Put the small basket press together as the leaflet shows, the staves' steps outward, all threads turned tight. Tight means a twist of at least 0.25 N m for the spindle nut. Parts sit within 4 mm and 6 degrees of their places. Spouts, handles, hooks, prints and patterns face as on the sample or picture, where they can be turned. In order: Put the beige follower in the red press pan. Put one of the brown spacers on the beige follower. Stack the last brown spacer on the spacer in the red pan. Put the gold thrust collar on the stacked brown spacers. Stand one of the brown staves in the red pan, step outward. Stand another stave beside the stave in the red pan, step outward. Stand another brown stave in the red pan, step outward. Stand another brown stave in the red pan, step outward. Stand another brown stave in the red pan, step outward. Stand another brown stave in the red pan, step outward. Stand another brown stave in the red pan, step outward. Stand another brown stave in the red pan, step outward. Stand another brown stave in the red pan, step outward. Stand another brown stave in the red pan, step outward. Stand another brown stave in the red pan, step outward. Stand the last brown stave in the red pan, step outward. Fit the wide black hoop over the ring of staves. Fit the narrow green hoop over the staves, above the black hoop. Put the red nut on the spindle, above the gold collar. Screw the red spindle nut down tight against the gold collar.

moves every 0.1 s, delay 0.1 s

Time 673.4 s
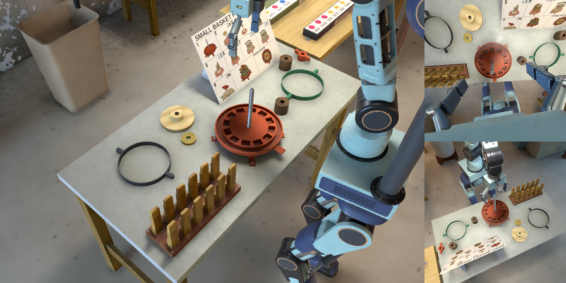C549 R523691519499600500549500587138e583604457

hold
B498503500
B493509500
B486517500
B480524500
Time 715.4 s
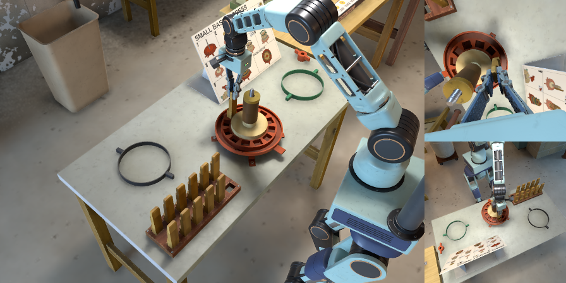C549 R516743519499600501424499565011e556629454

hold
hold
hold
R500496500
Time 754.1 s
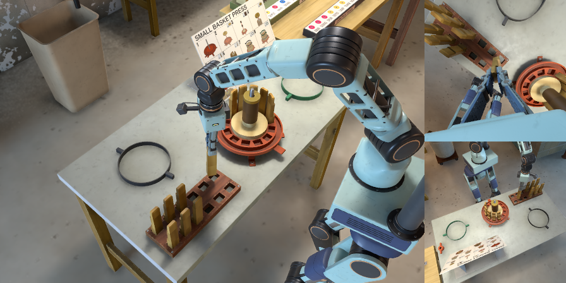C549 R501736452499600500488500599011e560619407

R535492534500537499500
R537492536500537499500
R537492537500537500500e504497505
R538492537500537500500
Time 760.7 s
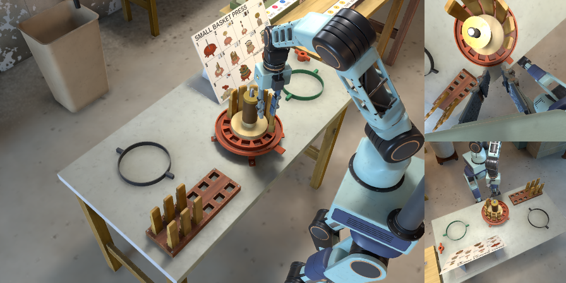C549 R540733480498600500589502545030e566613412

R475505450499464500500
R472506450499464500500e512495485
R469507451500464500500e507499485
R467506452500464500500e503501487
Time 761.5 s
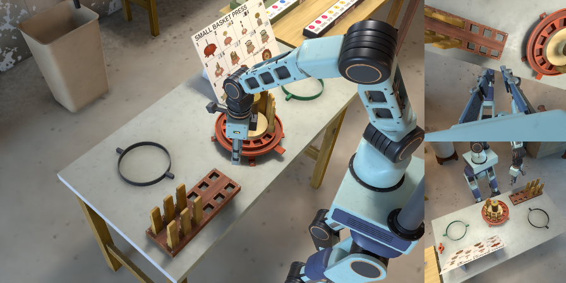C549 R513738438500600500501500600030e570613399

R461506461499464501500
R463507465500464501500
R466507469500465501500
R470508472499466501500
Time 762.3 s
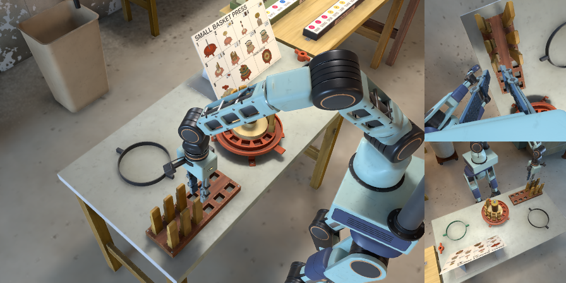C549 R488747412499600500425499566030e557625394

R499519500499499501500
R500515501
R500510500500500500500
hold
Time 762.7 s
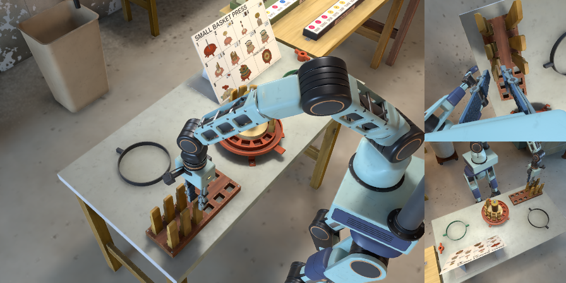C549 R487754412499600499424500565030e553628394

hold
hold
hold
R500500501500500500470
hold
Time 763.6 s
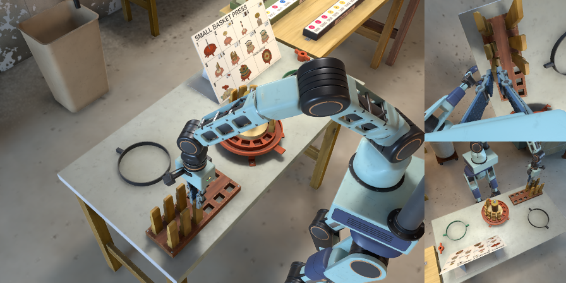C549 R487754412499600499424499565011e553628395

R500497500
R500492500
R500484500
R500478499
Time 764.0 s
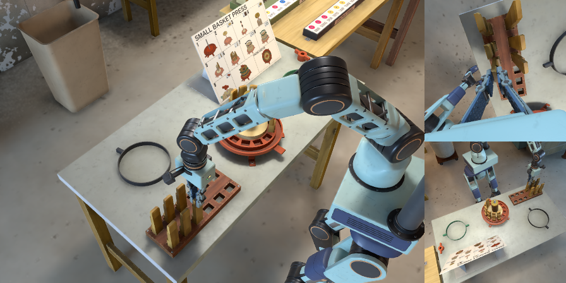C549 R487751412499600500424499565011e555626395

R503476503500504500500
R509479512500511500500
R514483520500519500500e513490501
R518487524500525500500e512491500
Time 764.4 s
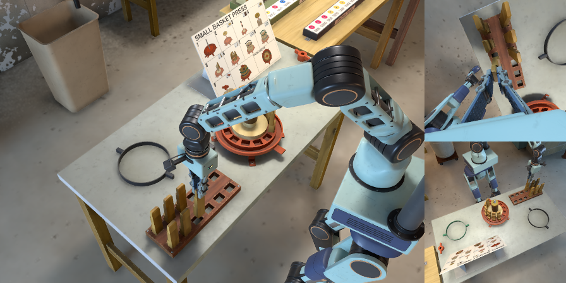C549 R491741417498600500435499576011e561621396

R519491525500530499500e510493501
R518494524500533499500e507495500
R517495524500535499500e506496499
R518495524501536500500e505496499
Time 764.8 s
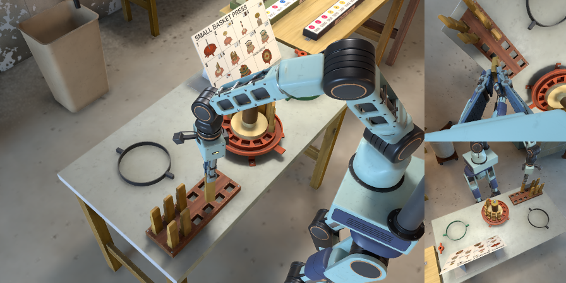C549 R499738428499600499479500598011e564618396

R520496526501535500500e505497499
R522496529500535499500e504497501
R523496531500535499500e502498502
R524496532500536499500e501498502
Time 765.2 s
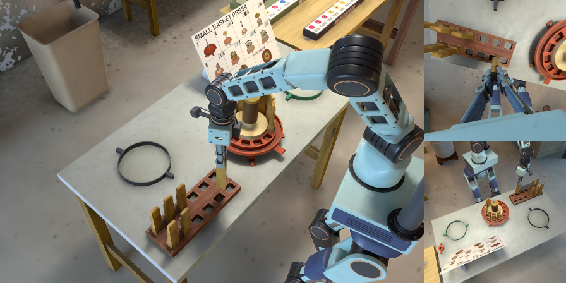C549 R508736441499600500532500595011e566617397

R525496532500536500500e500499503
R525497533500535500500
R526497534501535499500
R525496534501536499500
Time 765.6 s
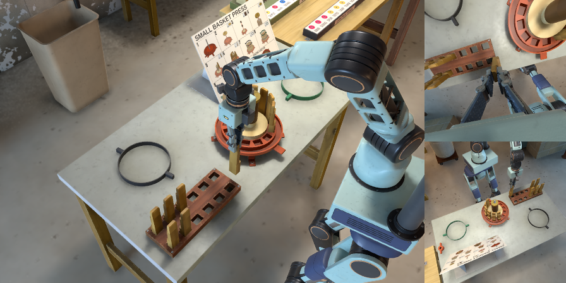C549 R518735455499600500576501565011e566616399

R525496533500536500500e492504504
R525497533500535500500
R525497533501535499500
R525496533500536499500
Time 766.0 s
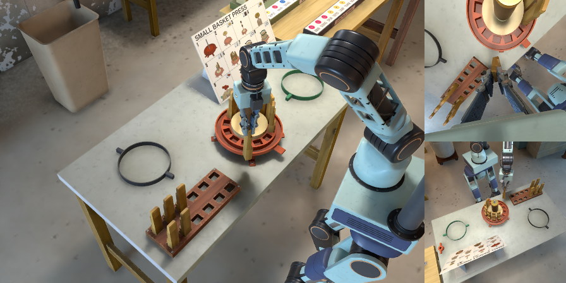C549 R529733470499600500599501516011e562618402

R525496534500536500500
R525497534501535500500e484511512
R525497533501535500500e483513512
R524496531501534500500
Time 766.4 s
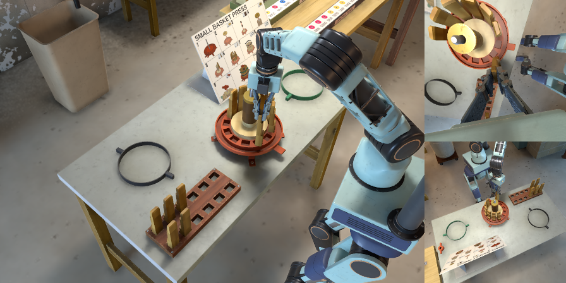C549 R540732485499600500593501463011e555622408

R520497527500529500500
R514498519500520499500
R508499510501511499500
R503499504
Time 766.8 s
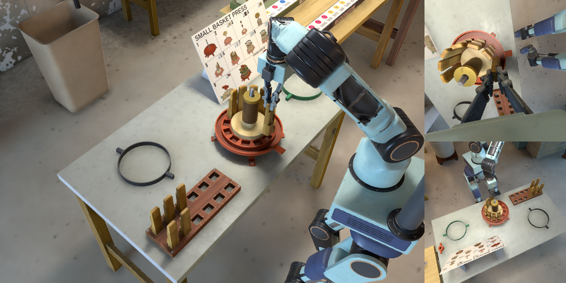C549 R546731494499600500576501435011e551625413

hold
R499500500500500500500
hold
hold
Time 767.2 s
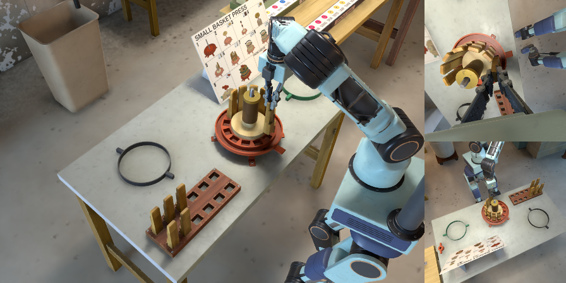C549 R546731494499600501576501435011e551625413

R500505500
R500510500499500500500
R499513500
R499514500
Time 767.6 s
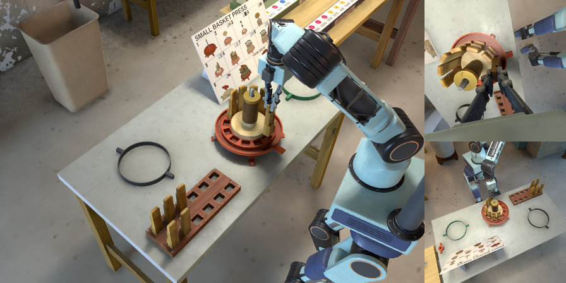C549 R546735494499600500576500434011e550627415

R500514499500499500500
R500513499e493507503
R500514500
R500514500
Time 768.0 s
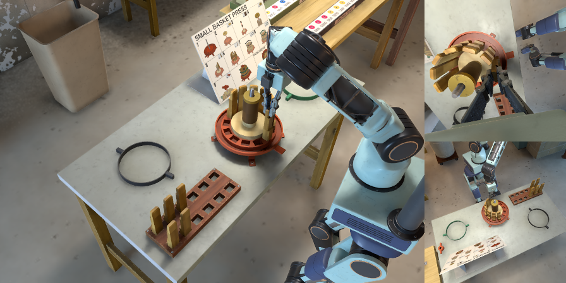C549 R546741494499600500576500435011e547629416

R500509500
hold
hold
R499501500500500500519
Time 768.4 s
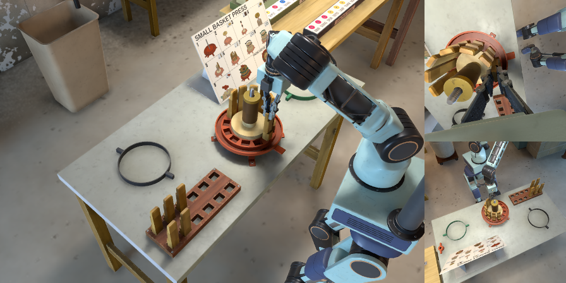C549 R546743494499600500576500435011e546630417

hold
hold
hold
hold
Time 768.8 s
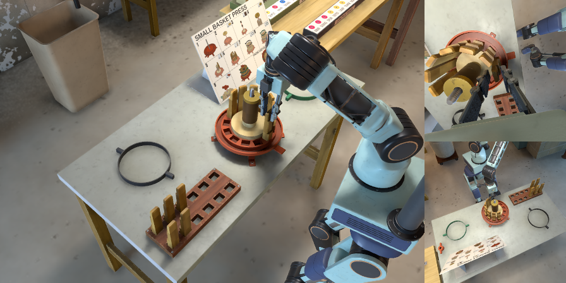C549 R546743494499600500576500435030e546630417

hold
R501497500
R501493500
R500488499
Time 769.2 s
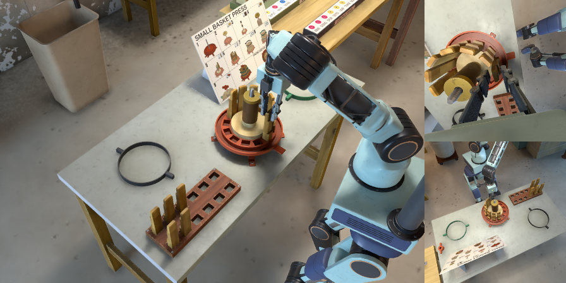C549 R546742494499600500576500435030e546630417

R500482500
R497480496
R490482490499500500500
R479487480
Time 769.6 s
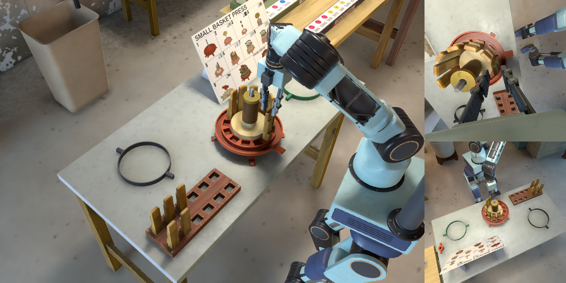C549 R544734492499600500576500435030e550626413

R468493469e502503468
R460499462e500508463
R457503460e500510465
R456505459e501510468
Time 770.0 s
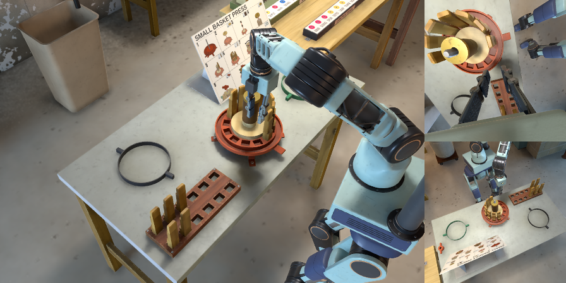C549 R528733476500600500576500435030e551629398

R456506459e500511471
R456507460500500501500e499512474
R456508460e499514477
R457508460e498515479
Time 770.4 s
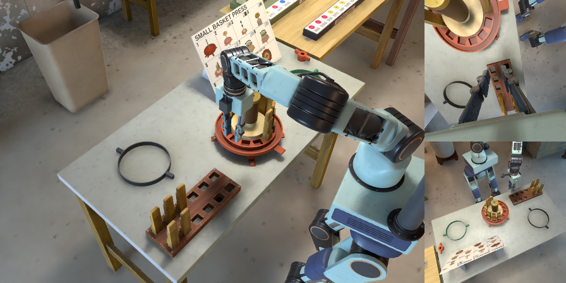C549 R510736458499600500576500435030e551635386

R457507460e497516482
R456507460e496516484
R456509460e495517486
R457510460e493519489
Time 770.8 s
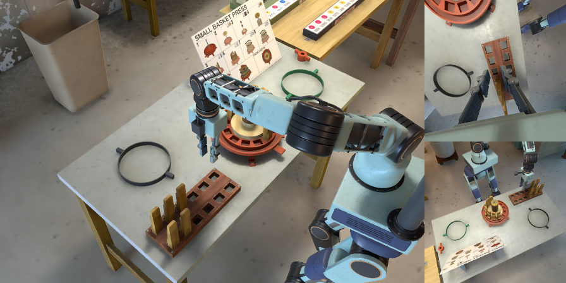C549 R491739440500600500576500435030e549643379

R458512461e492521491
R464514467
R473516476
R484518486
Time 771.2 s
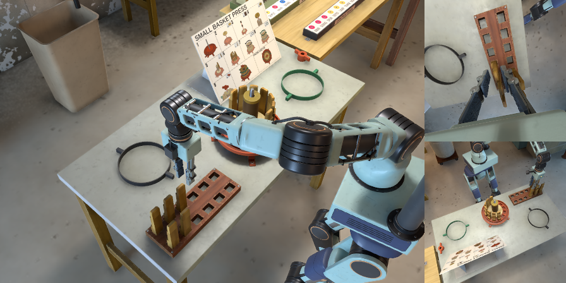C549 R476745425500600499576500435030e545651376

R493521495
R499520500
R500515501
R500509500
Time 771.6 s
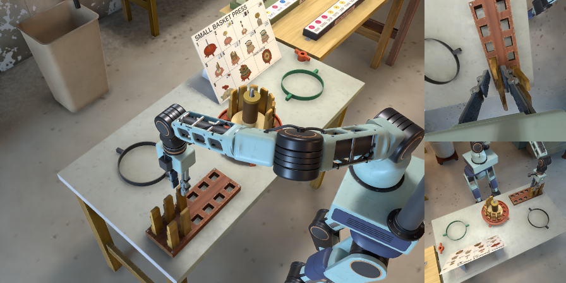C549 R474753423499600499576500435030e543655376

R500504500
hold
hold
hold
R500500500500500500470
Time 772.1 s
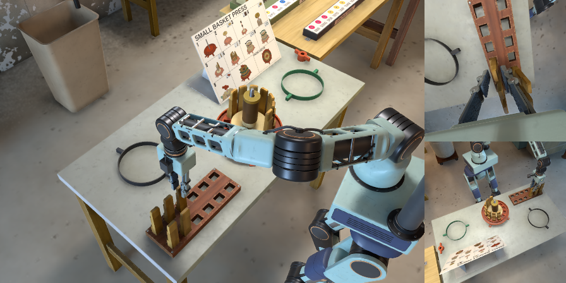C549 R474754423499600499576500435030e543656376

hold
hold
hold
hold
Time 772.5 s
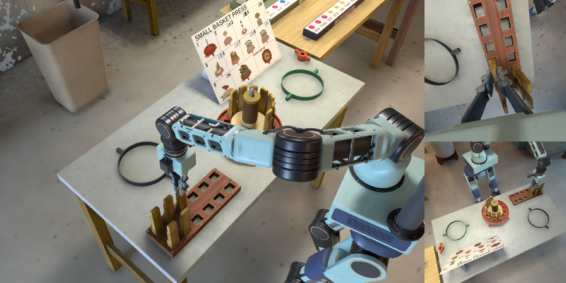C549 R474754423499600499576500435011e543656376

hold
R500497500
R500492500e502499498
R500484500
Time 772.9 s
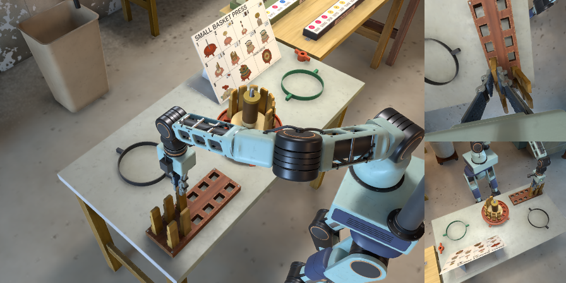C549 R474753423499600499576500435011e543655376

R500478500
R504476504500496500500
R510478511500489500500
R516482518500482499500
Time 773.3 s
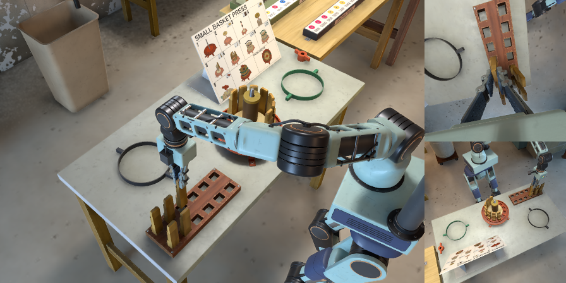C549 R476743425499600499581501441011e546649377

R521487523500475499500e506482509
R524491524500470499500e506481510
R524493523500466499500e507480512
R524494523500464499500e508479515
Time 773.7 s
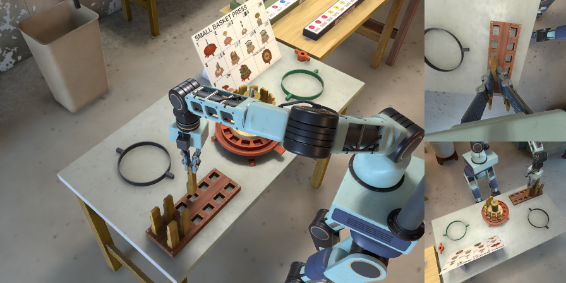C549 R485738436500600499598500480011e549640382

R525495524500464499500e509479516
R527495527500464500500e509478518
R530495529500463500500
R532495530500463499500
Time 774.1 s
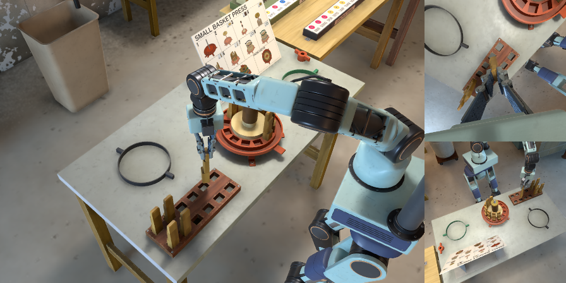C549 R497736448500600499594501534011e553630390

R532495531500464499500
R533496531500464500500e513479526
R533496532500464500500e514481525
R533495531500464499500e515482527
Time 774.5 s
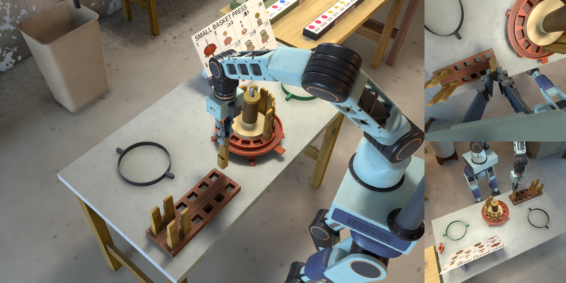C549 R511735462500600500563501578011e558621402

R533495532500463499500e516482528
R533495532500463500500e517484528
R533496532500463500500e518485528
R532496531500464500500e517487527
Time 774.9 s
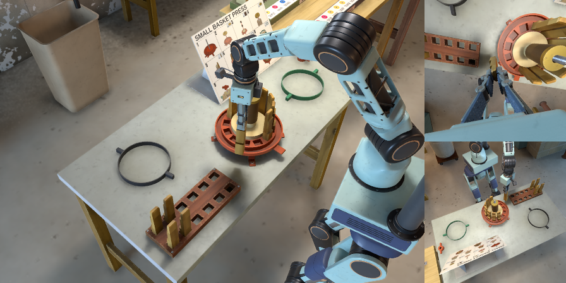C549 R525733476500600500513500599011e566614415

R531496531500465500500e516489525
R527496526500470500500e514493521
R519497518500479500500e510495514
R510498509501488500500e505498507
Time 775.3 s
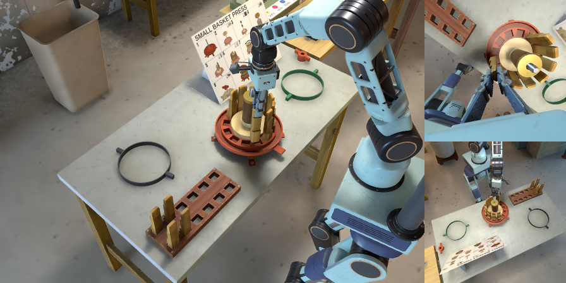C549 R537731487499600500470500595011e571610425

R503500503
hold
R500500500
hold
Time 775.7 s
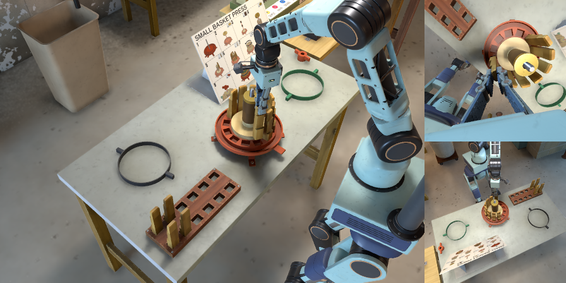C549 R537731488499600501466499594011e572610425

R500502500
R500506500
R501511500
R501514500500501499500
R501514500
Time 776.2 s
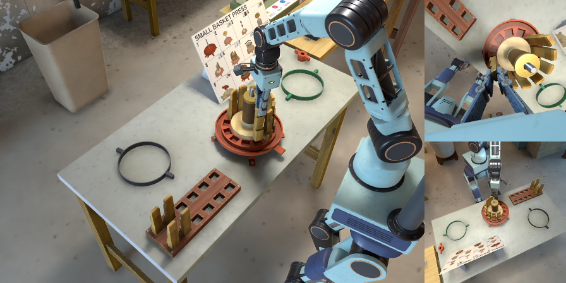C549 R538735488500600501467499594011e569611426

R500513500
R500513500
R500514500
R500512500
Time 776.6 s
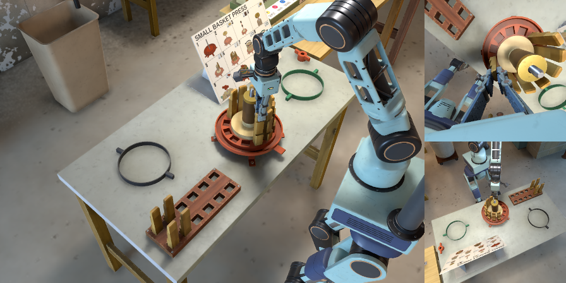C549 R538741488500600501467499594011e565614428

R500506500
hold
hold
R500501500499500500519
